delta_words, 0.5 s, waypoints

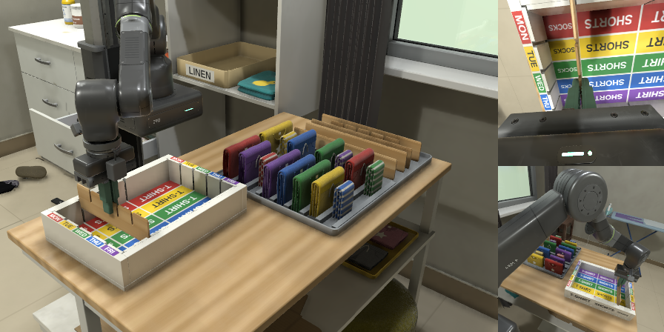R -274 541 881, 0 100 0, 63 0 78, 3. Base. Camera 638, 0 45 89, 100 -1 0

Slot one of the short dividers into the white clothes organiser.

R right 1 down 39 away 1 tipaway 0 open 15 B500500500
